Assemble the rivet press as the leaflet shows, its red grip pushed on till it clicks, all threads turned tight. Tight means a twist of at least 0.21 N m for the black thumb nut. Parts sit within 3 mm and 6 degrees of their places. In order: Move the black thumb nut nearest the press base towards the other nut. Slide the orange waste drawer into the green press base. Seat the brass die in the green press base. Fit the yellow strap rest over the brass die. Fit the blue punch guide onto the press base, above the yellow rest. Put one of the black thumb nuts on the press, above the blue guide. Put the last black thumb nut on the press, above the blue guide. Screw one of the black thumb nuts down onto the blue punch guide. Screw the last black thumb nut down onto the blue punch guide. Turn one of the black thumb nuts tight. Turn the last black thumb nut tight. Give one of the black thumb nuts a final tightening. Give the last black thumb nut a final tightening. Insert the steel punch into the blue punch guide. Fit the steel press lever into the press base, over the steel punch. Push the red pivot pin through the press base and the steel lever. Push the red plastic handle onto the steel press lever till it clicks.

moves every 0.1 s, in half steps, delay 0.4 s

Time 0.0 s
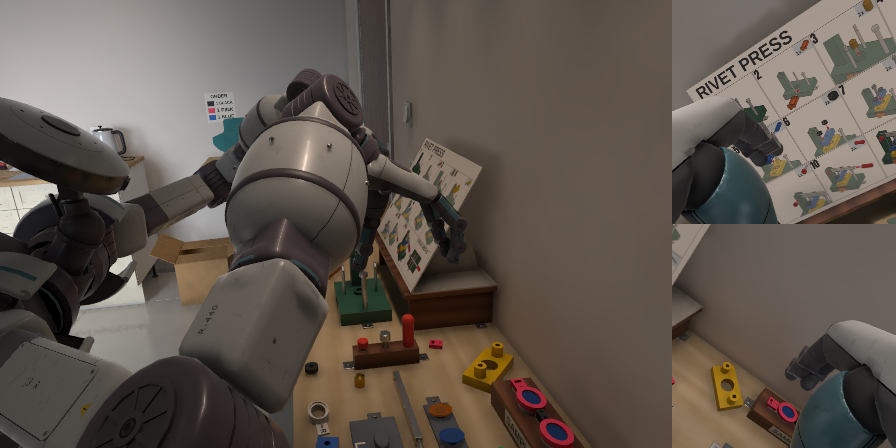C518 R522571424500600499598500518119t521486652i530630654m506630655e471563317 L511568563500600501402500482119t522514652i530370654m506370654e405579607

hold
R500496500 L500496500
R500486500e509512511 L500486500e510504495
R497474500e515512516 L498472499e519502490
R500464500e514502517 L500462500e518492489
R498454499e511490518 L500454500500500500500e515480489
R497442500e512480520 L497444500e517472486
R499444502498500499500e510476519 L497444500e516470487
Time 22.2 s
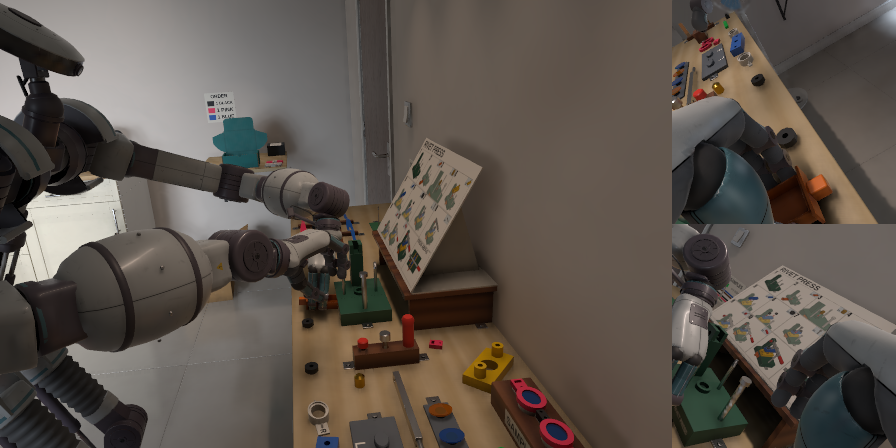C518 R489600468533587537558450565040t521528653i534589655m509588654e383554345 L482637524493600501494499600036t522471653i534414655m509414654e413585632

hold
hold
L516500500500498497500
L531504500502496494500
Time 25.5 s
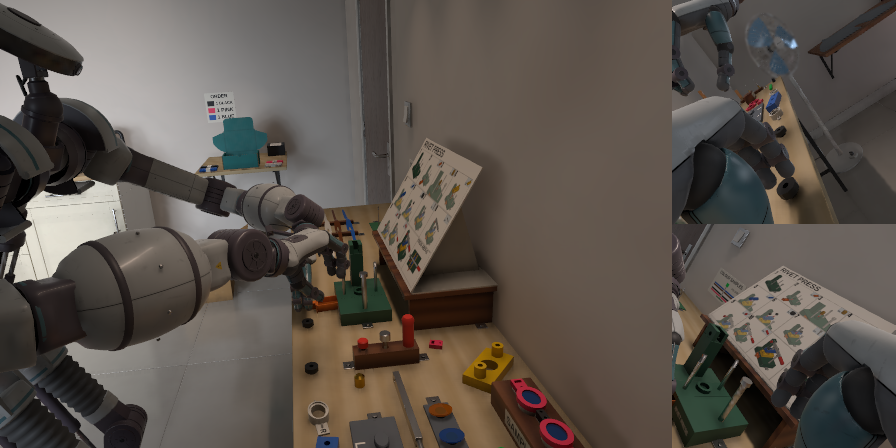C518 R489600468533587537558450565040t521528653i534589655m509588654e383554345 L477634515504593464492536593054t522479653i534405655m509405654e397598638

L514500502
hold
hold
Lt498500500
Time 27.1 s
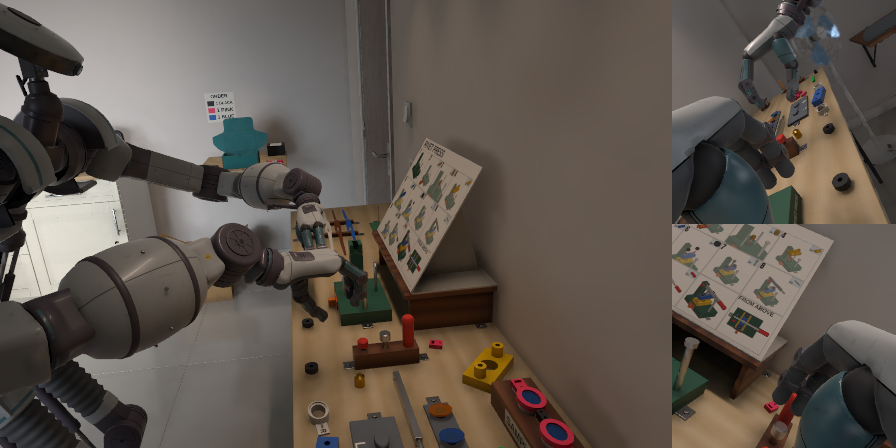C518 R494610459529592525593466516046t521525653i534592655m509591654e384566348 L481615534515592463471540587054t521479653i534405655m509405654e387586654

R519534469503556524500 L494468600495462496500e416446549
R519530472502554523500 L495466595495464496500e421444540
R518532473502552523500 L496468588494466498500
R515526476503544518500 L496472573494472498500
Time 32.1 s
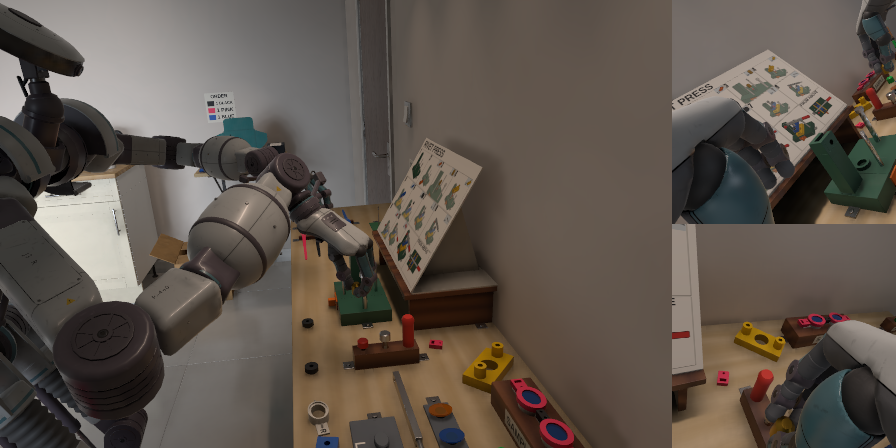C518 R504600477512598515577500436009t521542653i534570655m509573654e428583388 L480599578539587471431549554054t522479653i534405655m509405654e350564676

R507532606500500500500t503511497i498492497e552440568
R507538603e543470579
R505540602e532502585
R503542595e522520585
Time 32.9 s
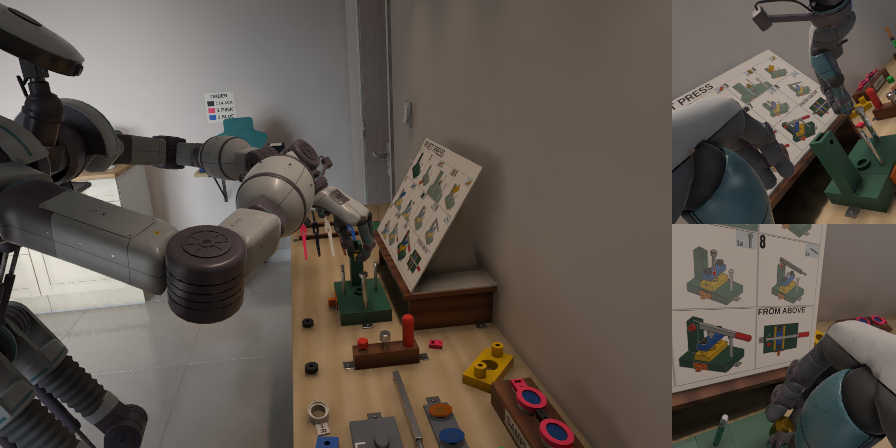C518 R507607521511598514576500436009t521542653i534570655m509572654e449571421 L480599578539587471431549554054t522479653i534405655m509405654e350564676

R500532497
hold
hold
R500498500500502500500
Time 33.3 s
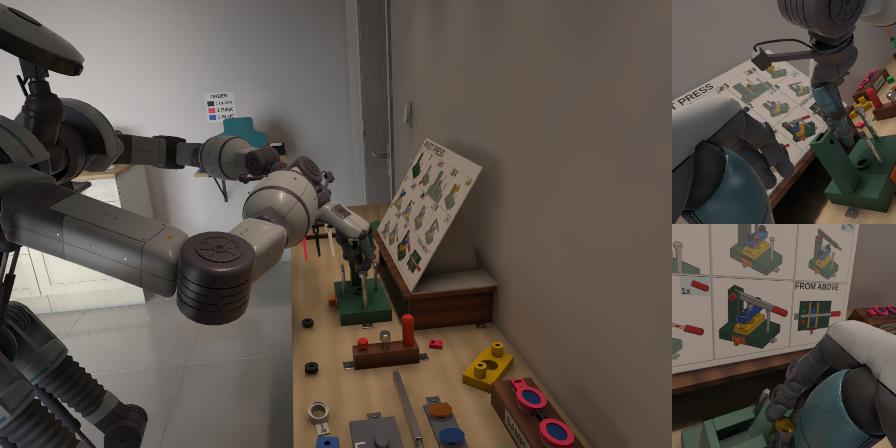C518 R507619525511598514577500436009t522542653i534570655m509572654e448577425 L480599578539587471431549554054t522479653i534405655m509405654e350564676

hold
hold
R499512502
R500524503
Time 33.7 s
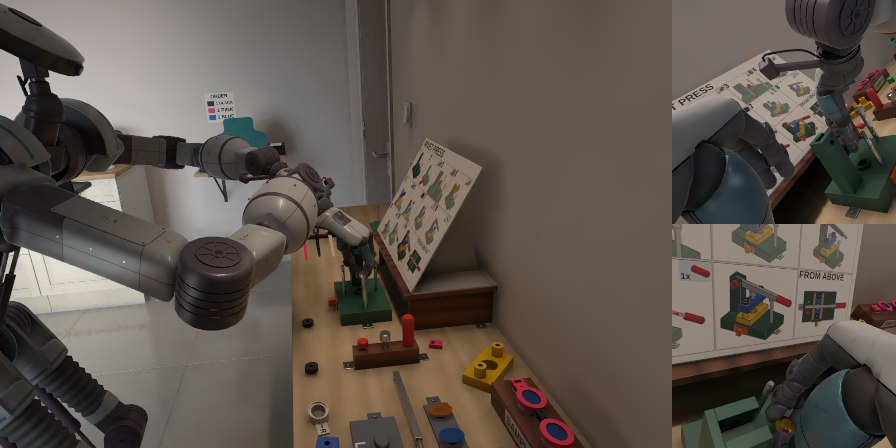C518 R507619525512598514576500435009t522542653i534570655m509572654e448578425 L480599578539587471431549554054t522479653i534405655m509405654e350564676

R500532503
R500528503
R497524503
R499520502
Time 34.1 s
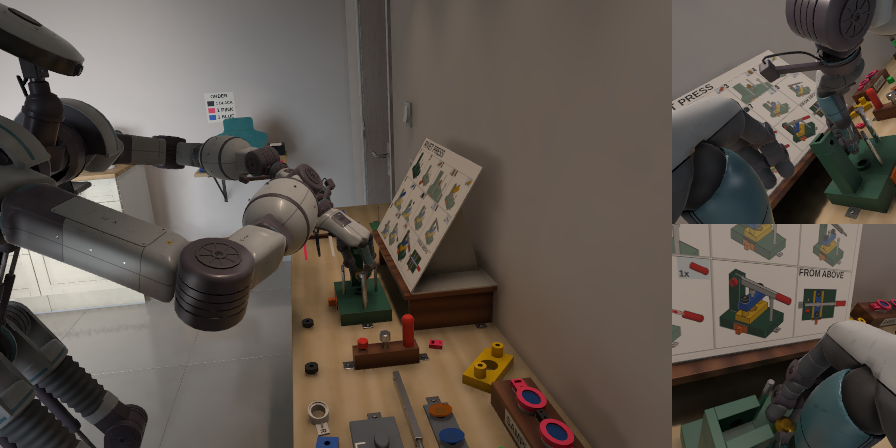C518 R507622525512598514576500435009t522542653i534570655m509572654e448579425 L480599578539587471431549554054t522479653i534405655m509405654e350564676

R499518502e498502499
R500514500
R500508500
hold
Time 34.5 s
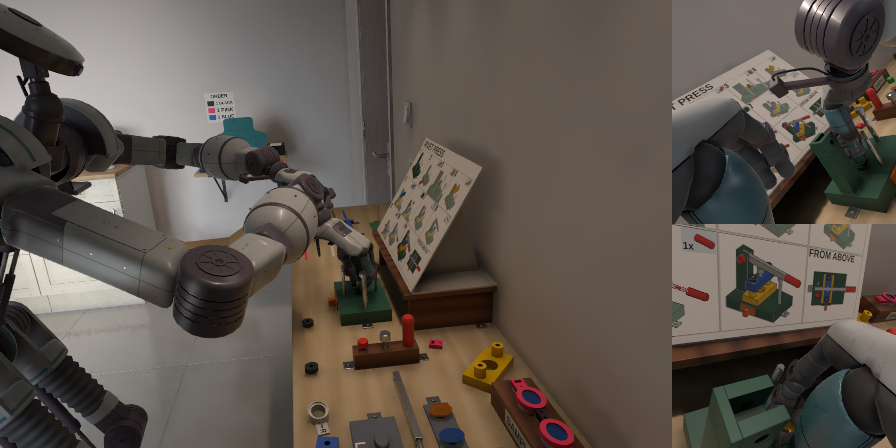C518 R507627526512598514576500435009t522542653i534570655m509572654e447582426 L480599578539587471431549554054t522479653i534405655m509405654e350564676

hold
R500506500500500503500t501509498i499494498m500497499
Rt500503500i500498500m500499500
Rt500499500i500501500m500501500
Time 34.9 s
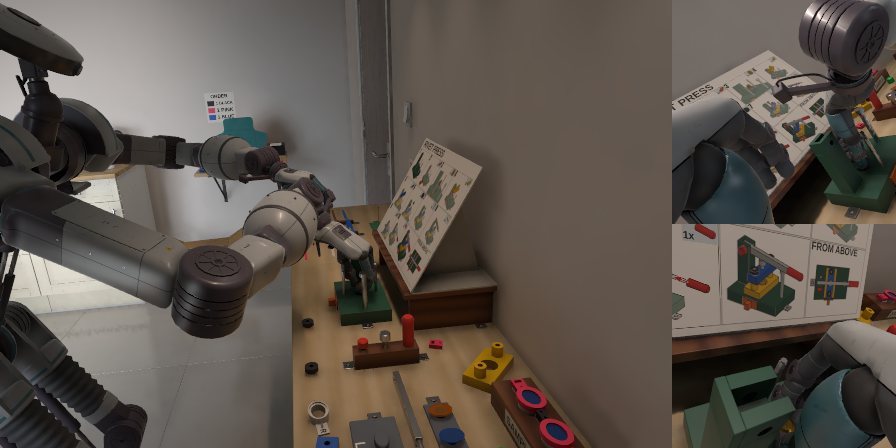C518 R507628526512598514576500435009t522542653i534570655m509572654e447582425 L480599578539587471431549554054t522479653i534405655m509405654e350564676

hold
Rt500499499i499501499m500501500
Ri500501500m500502501
Rt500497500i500503500m500504501
Rt500494500i500508500m500509501
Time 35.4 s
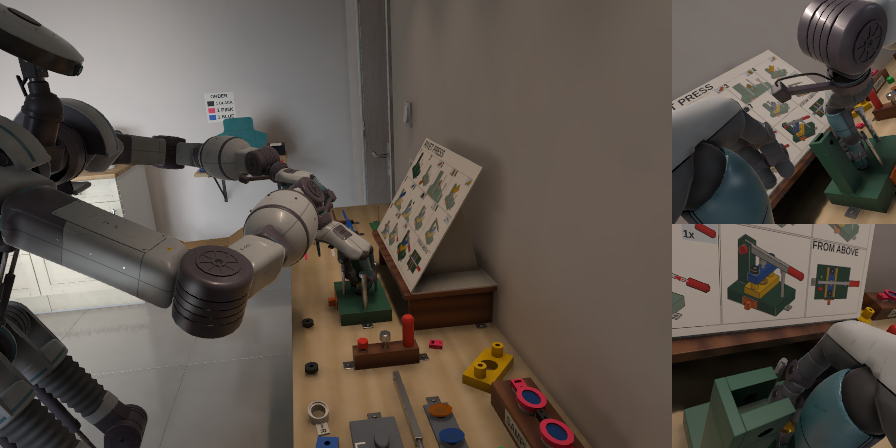C518 R507628525511598514576501435011t522540654i535571655m509572653e447582426 L480599578539587471431549554054t522479653i534405655m509405654e350564676

Ri500511499m500511501
Rt500498500i499507499m501511502
R502500501t500501500i499502500m501506502
R500480500m500499500
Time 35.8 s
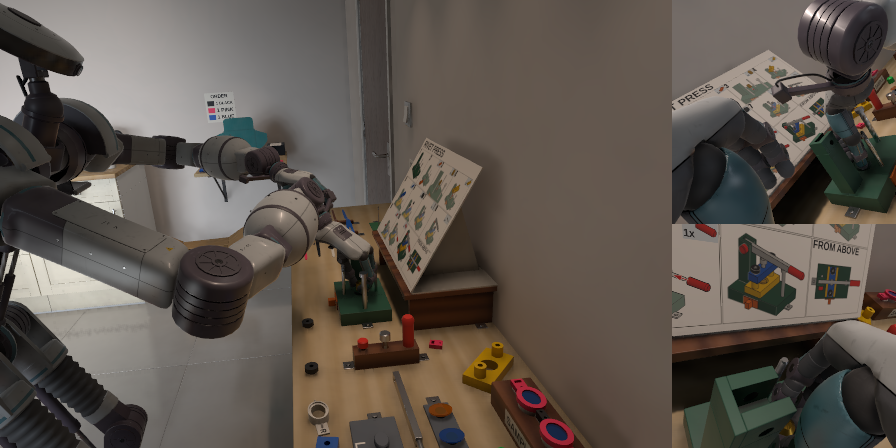C518 R507629526511598514576501435015t522538653i534574655m509573653e447582426 L480599578539587471431549554054t522479653i534405655m509405654e350564676

R500460500m500496500
R500446500i500499500
R498442499e511470499
R500440500e511466499
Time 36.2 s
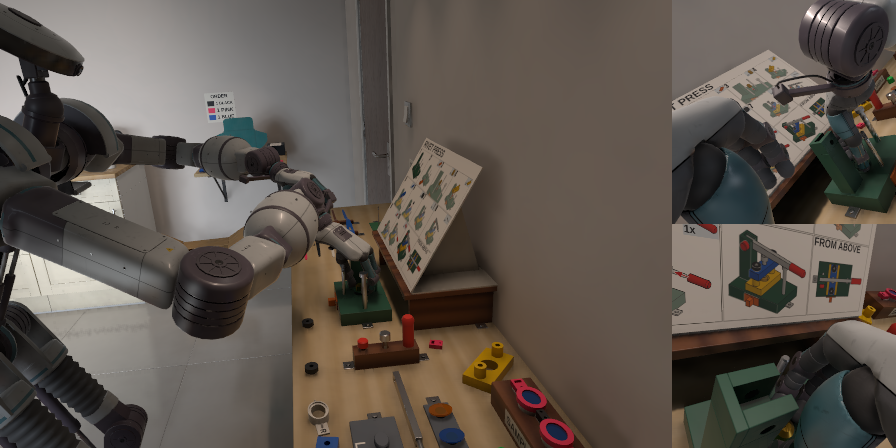C518 R507628526511598514576501435027t522535653i533581655m509584655e447581426 L480599578539587471431549554054t522479653i534405655m509405654e350564676

R500442500e510470501
R500450500
R500460500
R500476500
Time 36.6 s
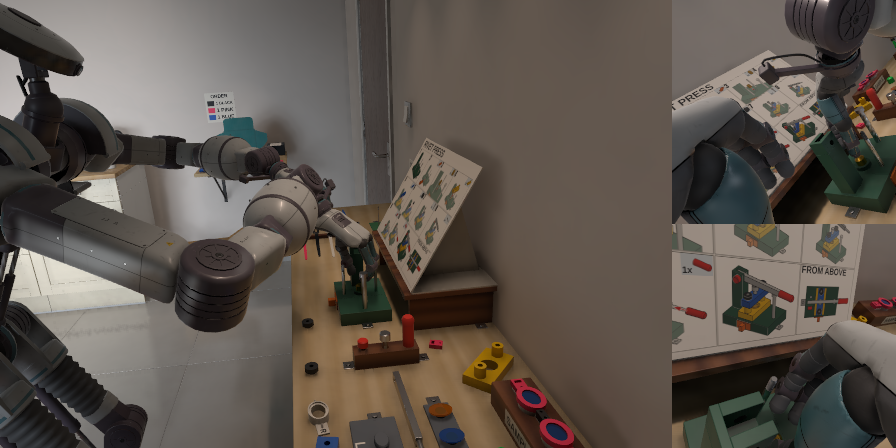C518 R507616525511598514576501435024t522536653i533580655m509581654e449576425 L480599578539587471431549554054t522479653i534405655m509405654e350564676

hold
hold
hold
R501496474498488499500t500496500i500504500m500504500
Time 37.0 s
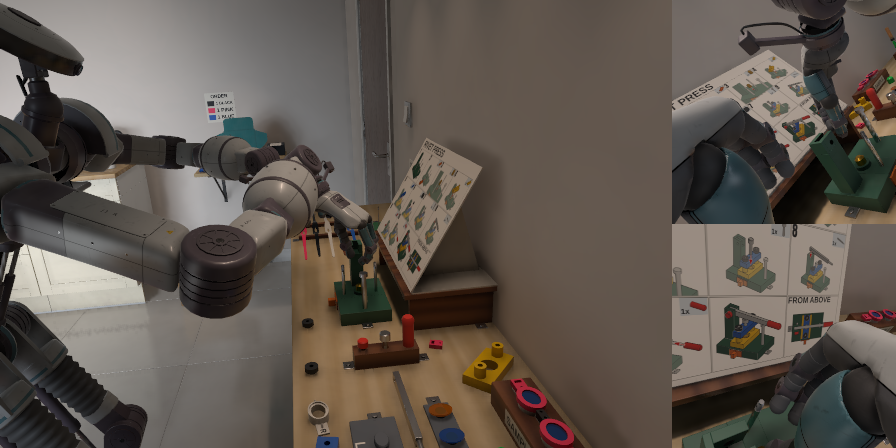C518 R507608525511598514576501435024t522536653i533580655m509580654e450572426 L480599578539587471431549554054t522479653i534405655m509405654e350564676

R503490447496476499500t500492500i500507500m500508500
R503484416496468499500t500489500i500510500m500510500e473474396
R502482402497462500500i500508500m500508500e462468378
R503480395496460499500t500495500e449468369
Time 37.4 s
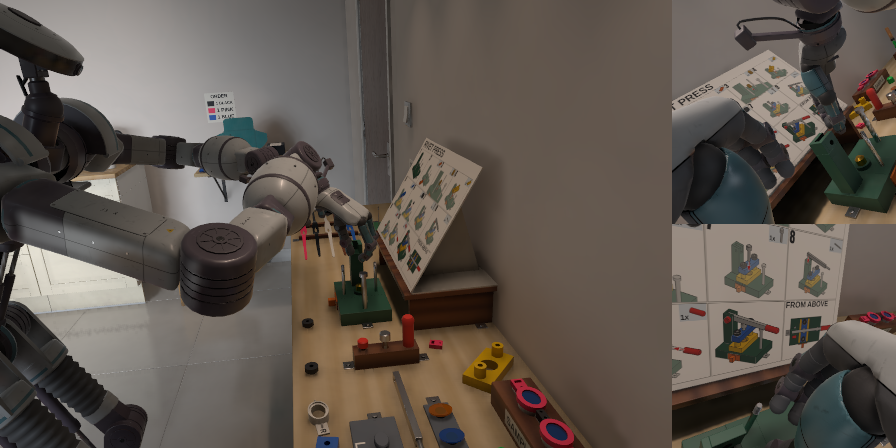C518 R507607522511598514580500439028t521534653i533582655m509582654e450572424 L480599578539587470431549553054t522479653i534405655m509405654e350564676

R505480396496458499500e440470373
R507480396496458499500i500501500e432470379
R511486394496456499500e427472385
R526492399496454499500e428474399
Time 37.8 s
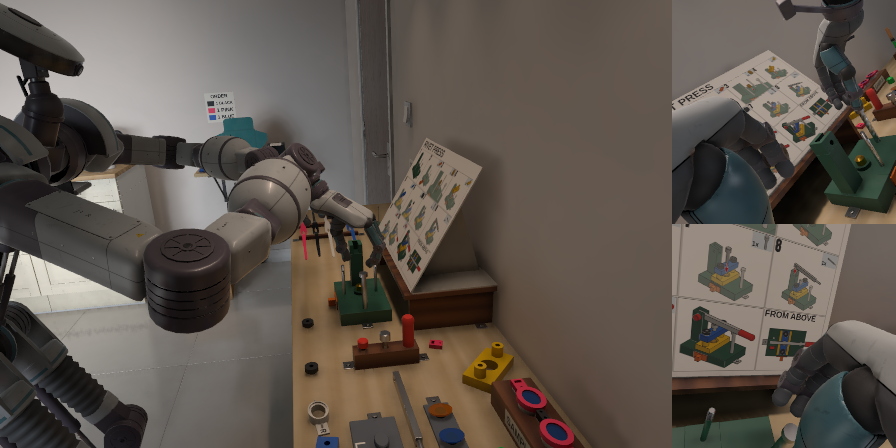C518 R507604505508599512591498460046t521525653i533591655m509591655e442566400 L480599578539587470431549554054t522479653i534405655m509405654e350564676

R542508404496454499500e435482419
R561518416498454496500e449488443
R575528427498456496500
R580532434498458496500
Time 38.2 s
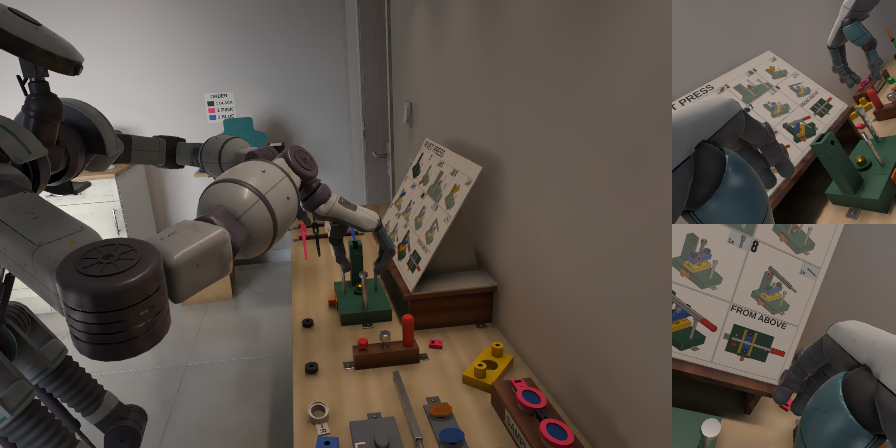C518 R509601484505599510600496491048t521524653i533592655m509592655e427560377 L480599578539587470431549553054t522479653i534405655m509405654e350564676

R581534435500458494500
R581536435500458494500
R583536437498458493500
R582534438498458493500
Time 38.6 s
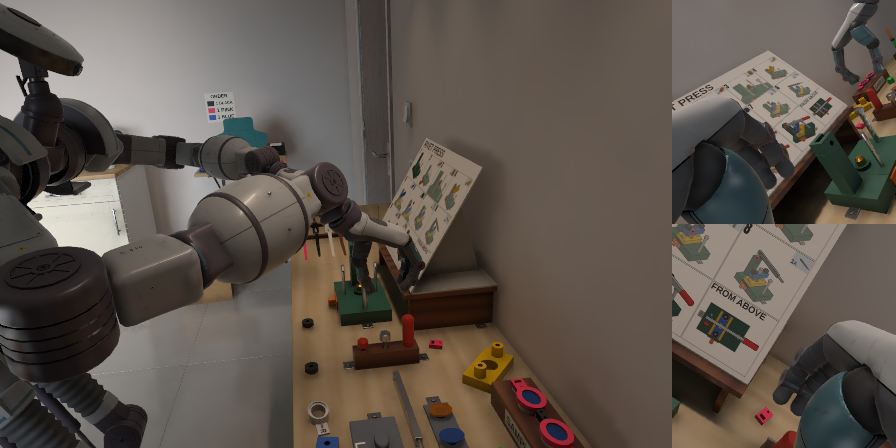C518 R523606468504600509597494524048t521524653i533592655m509592655e420558369 L480599578539587471431549553054t522479653i534405655m509405654e350564676

R582534438497458495500
R578534440497460495500
R571532445497462495500e541518553
R557528454497470495500e540512552
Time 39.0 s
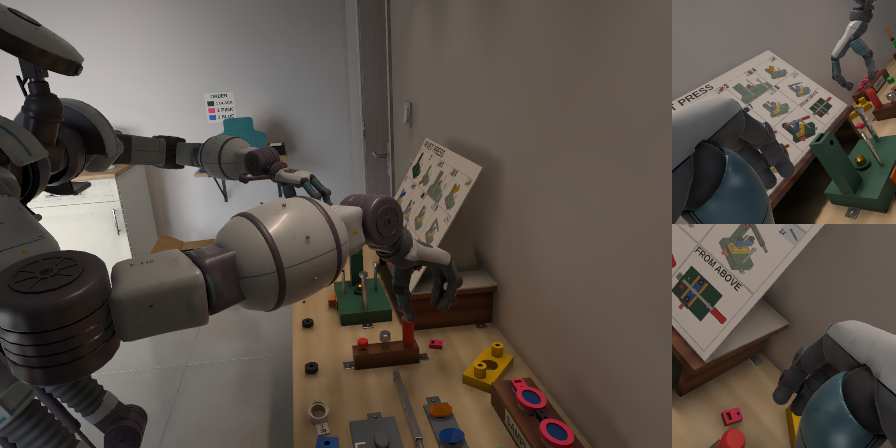C518 R540613454505600509584491553048t521524653i533592655m509592655e421561371 L480599578539587471431549554054t522479653i534405655m509405654e350564676

R543518468497478495500
R523512483497488497500
hold
hold
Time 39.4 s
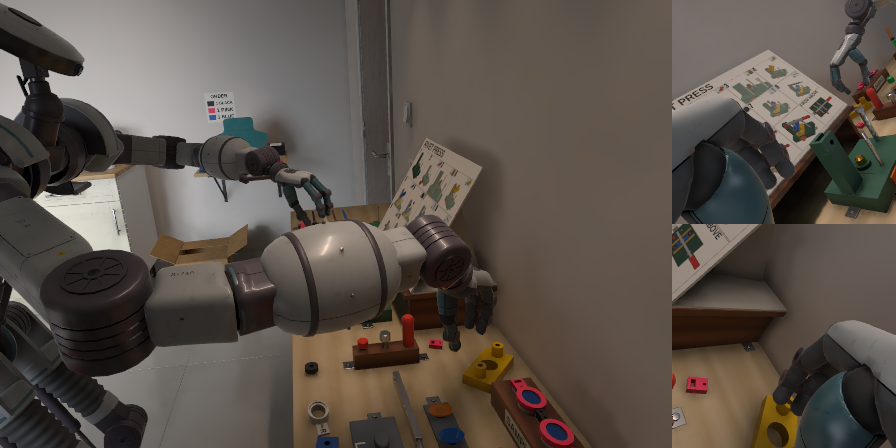C518 R555619443505599509567490574048t521524653i533592655m509592655e430564382 L480599578539587471431549554054t522479653i534405655m509405654e350564676

hold
R498518499t500502500i500498500m500498500
R501536498t500505500i500495500m500495500
R501550498500498500500m500495500
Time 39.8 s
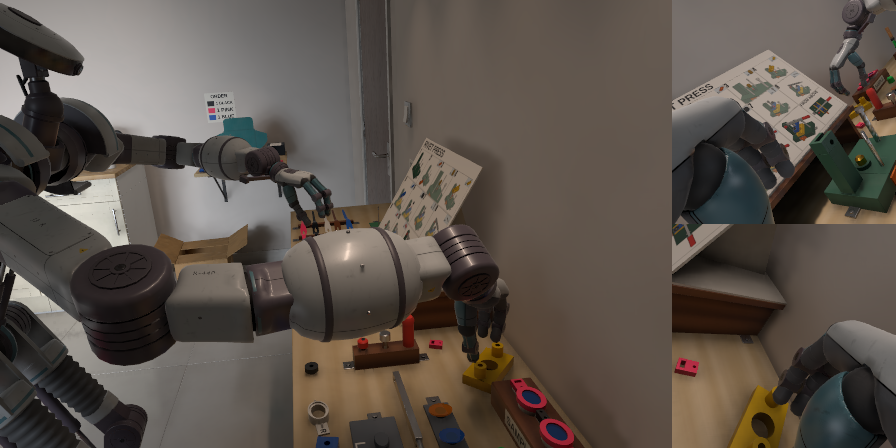C518 R558621441506599508563490577048t521524653i533592655m509592655e433565385 L480599578539587471431549554054t522479653i534405655m509405654e350564676

R501548498t500504500i500495500m500495500
R498544499t500501500i500499500m500499500
R500534500t500504499i500498499m500498499
R502516501t500501500i500499500m500499500
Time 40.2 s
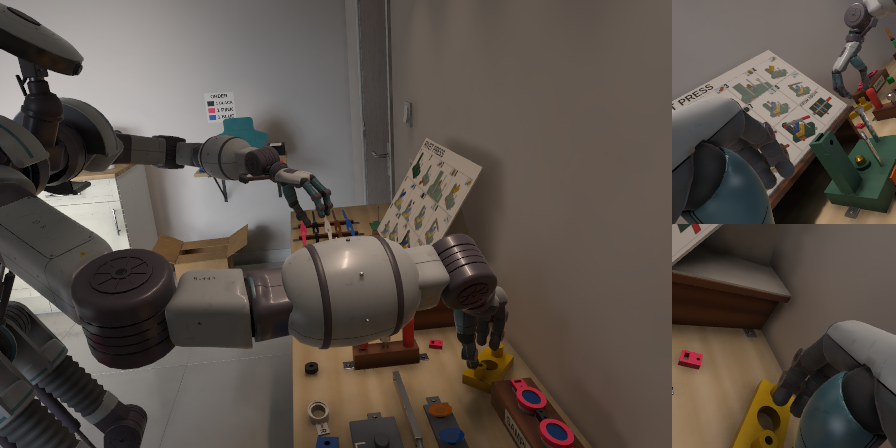C518 R558627440506599508562490578040t522528653i533588655m509588655e433568387 L480599578539587471431549554054t522479653i534405655m509405654e350564676

Rt500502500m500498500
R500500500t500505499i500497500m500497499
Rt500499500i500501500m499500500
Rt500500501i500499500m500499500
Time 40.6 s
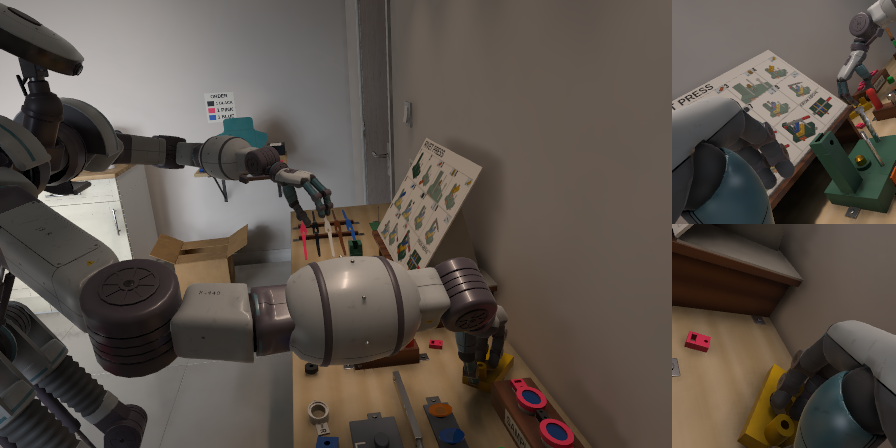C518 R558634440506599508562490578034t522531653i533585654m509585654e433572388 L480599578539587471431549554054t522479653i534405655m509405654e350564676

Rt500502501i500496500m500497501
Ri500496500
Rt500505500i500496500m500495500
Rt499505500i500496500m500495500
Ri500496500m500495500
Rt500505500i500496500m500495500
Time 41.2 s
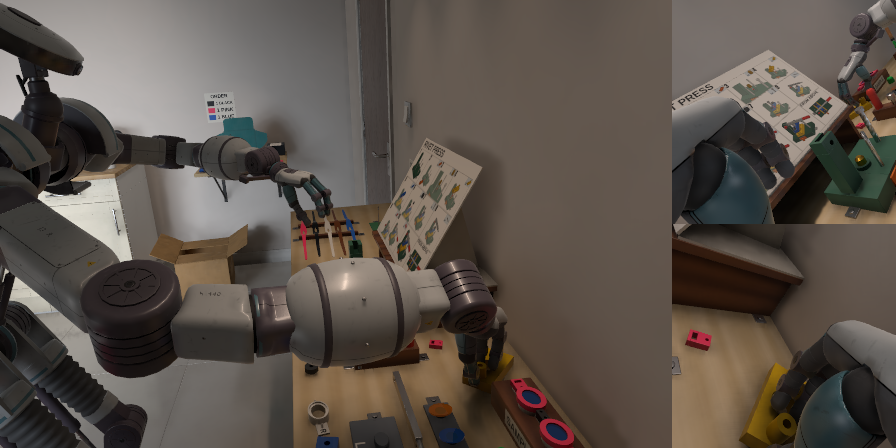C518 R558634440506599508562490578029t522533653i533582654m509582654e432572388 L480599578539587471431549554054t522479653i534405655m509405654e350564676

Rt500505500i500496500m500495500
Rt500505500i500496500m500495500
Rt500500499i500498500m500500499
Rt501512496i499496498m500495497
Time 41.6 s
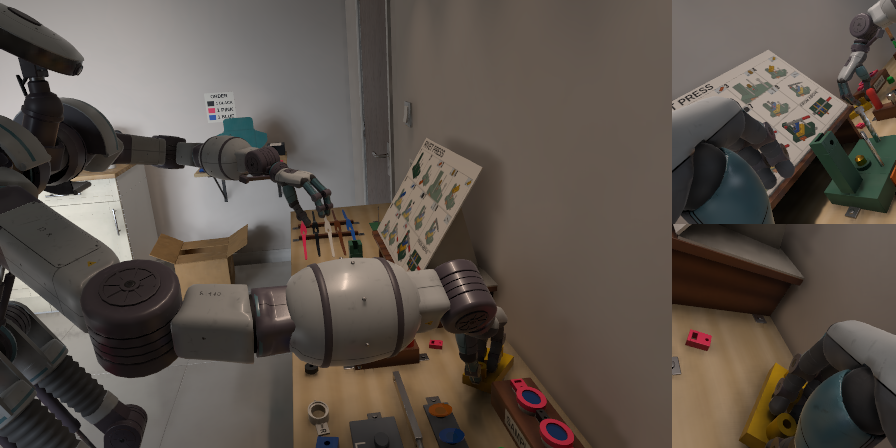C518 R558634440506599508562490578019t521538653i533578654m509576655e432572388 L480599578539587471431549554054t522479653i534405655m509405654e350564676

Rt502523492i498491496m499490495
R500496500t504531488i498487495m499486494
R499470502i498486495e501480490
R497440503500502500500t503527490i498485495
R489412509500508500500i497484494m499490495
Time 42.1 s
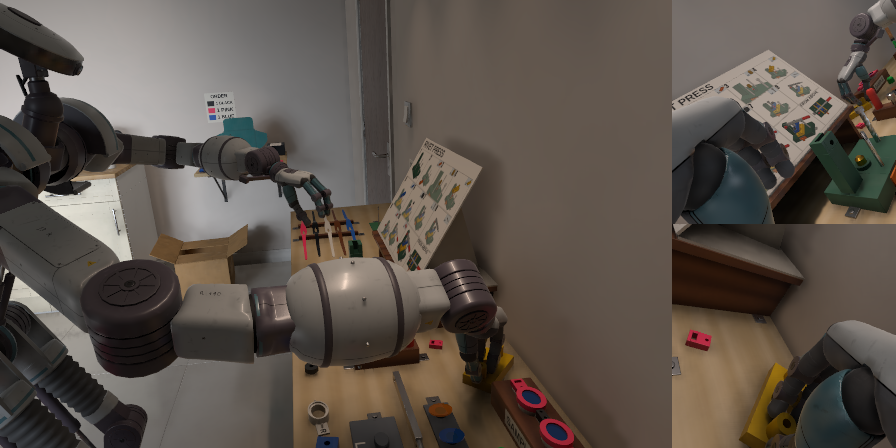C518 R558634440506599508562490578013t521541653i533575654m509573654e432572388 L480599578539587471431549554054t522479653i534405655m509405654e350564676

R477402517500514500500
R456410530500516500500
R432428539500518500500e460458437
R414448545500518500500
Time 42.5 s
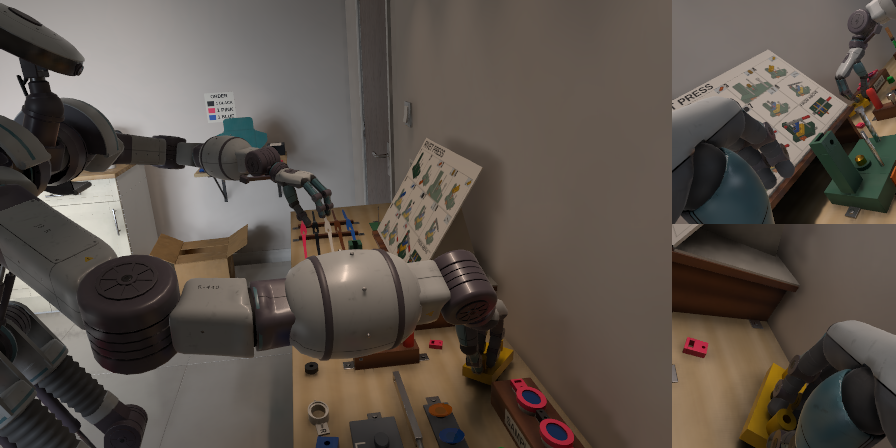C518 R557626441506600508563490577009t522544652i534576654m509570653e432566385 L480599578539587471431549554054t522479653i534405655m509405654e350564676

R407458547503518500500
R405464550503518500500
R405468550502516501500
R405468553502516501500
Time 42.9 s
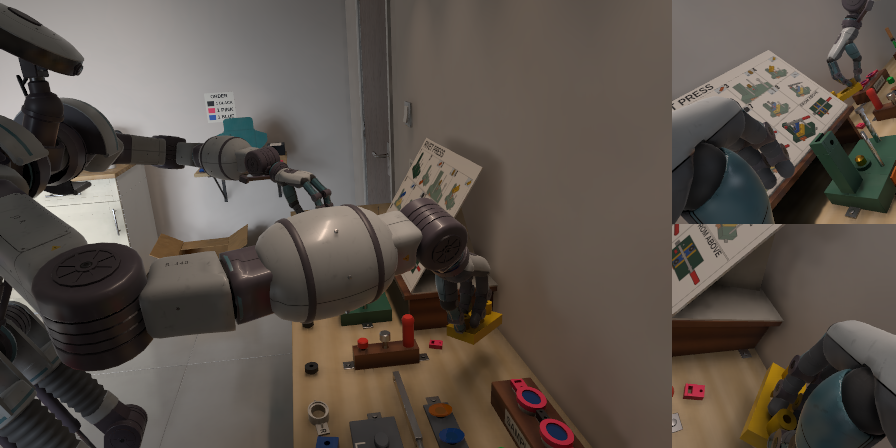C518 R544608449507600506573491567009t521544652i534577654m508570653e423558372 L480599578539587470431549554054t522479653i534405655m509405654e350564676

R405468553502516501500e472482474
R405468550502518501500e477482478
R405466550502518501500e485488487
R405470553502518501500i497482494m500491496e492492494
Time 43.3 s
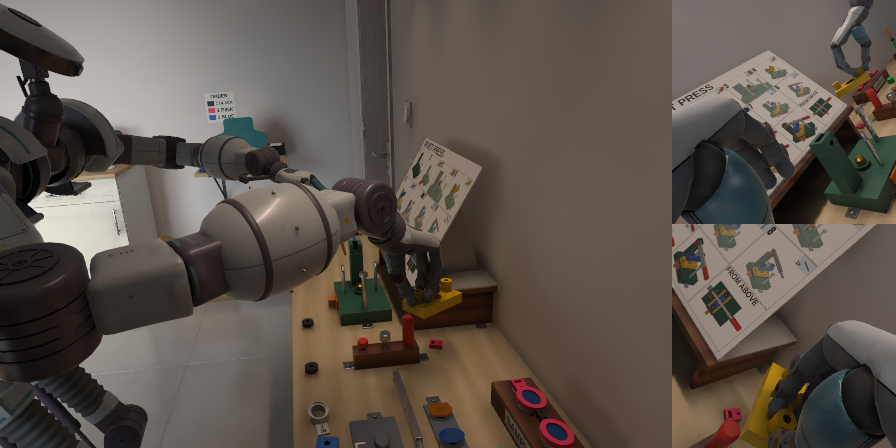C518 R527602458509599505580490559009t521544652i534577654m508570653e415555364 L480599578539587470431549554054t522479653i534405655m509405654e350564676

R409470557502516501500e503492503
R416482568499518502500e523498517
R426492581499518502500
R441506594500518503500
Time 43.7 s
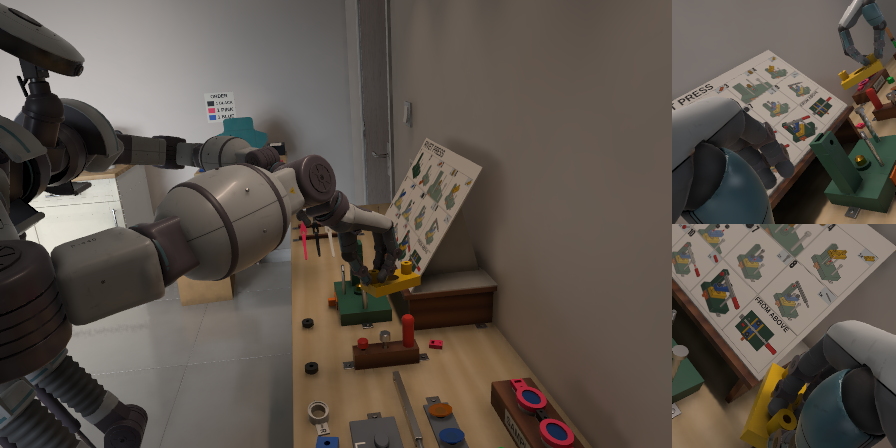C518 R506595469510599505587489547009t521544652i534577654m508570653e411552360 L480599578539587470431549554054t522479653i534405655m509405654e350564676

R454514603502518501500
R459522607500516500500e579528589
R464522606497516500500e582524601
R479520605500518500500e579524614
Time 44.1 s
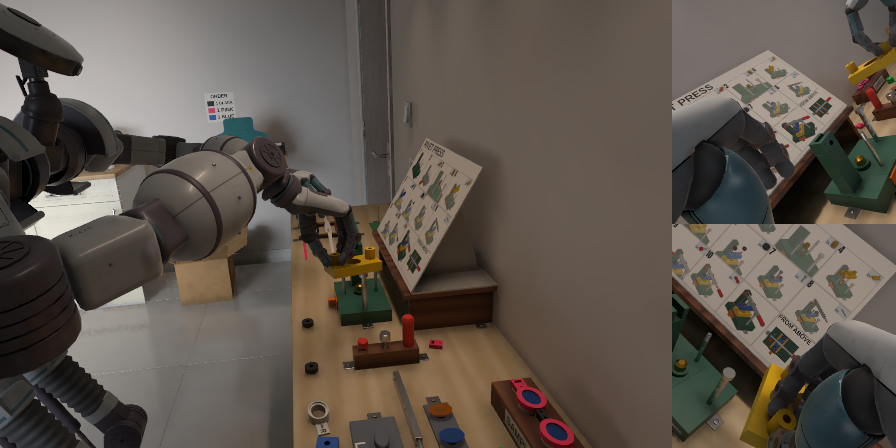C518 R489592484511599504593489535009t521544652i534576655m509570653e418553366 L480599578539587471431549554054t522479653i534405655m509405654e350564676

R498518604500520500500e573524618
R536518581500518500500e556518601
R571514555498514499500e539508575
R572518533500508500500e522506548
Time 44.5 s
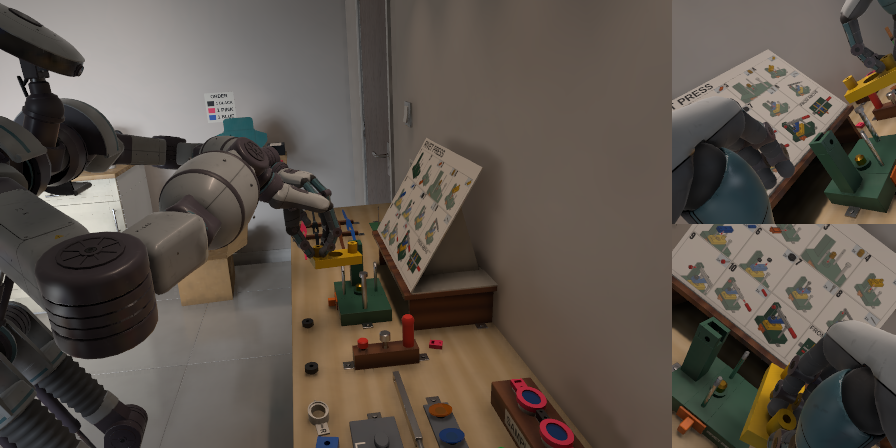C518 R482595505511599503597489523009t521544652i534576655m509570653e435559386 L480599578539587471431549554054t522479653i534405655m509405654e350564676

R553520521
R526514509
R509504502
hold
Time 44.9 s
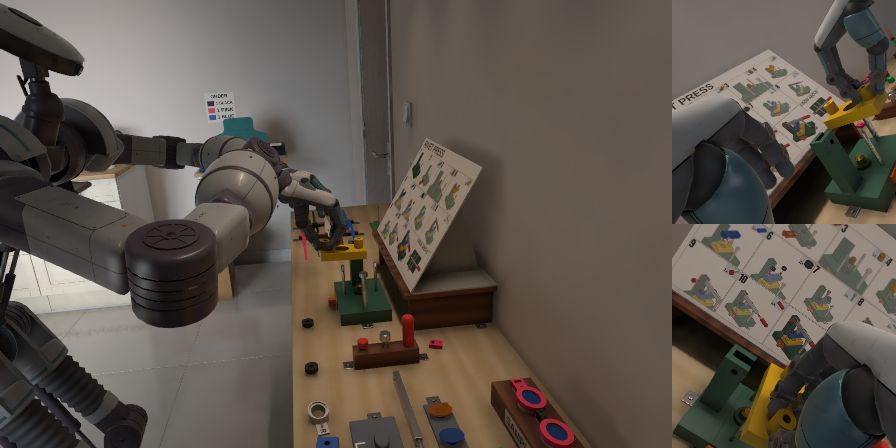C518 R491599521510599501599490511009t521544652i534576655m509570653e444562404 L480599578539587471431549554054t522479653i534405655m509405654e350564676

R500500500500500497500
R501498498i497481492m500491496
hold
hold
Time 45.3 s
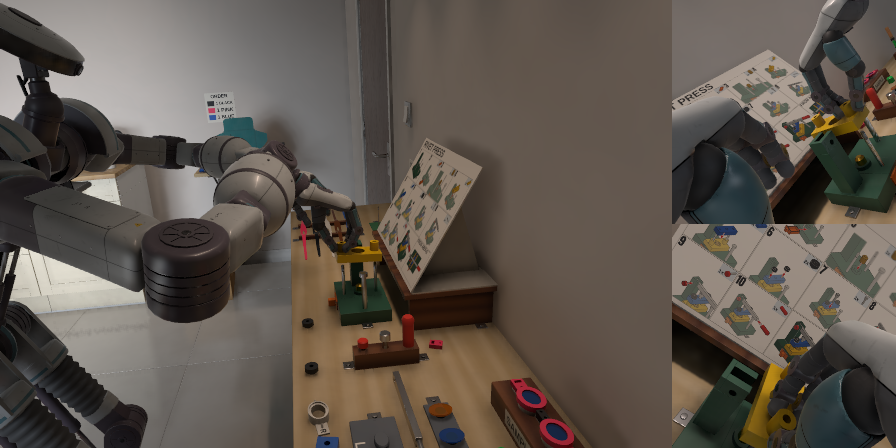C518 R496602523510599501599490510009t521544652i534576655m509570653e445563405 L480599578539587471431549554054t522479653i534405655m509405654e350564676

hold
R497506503504508495500
R496512505505514491500
R496518505504512493500
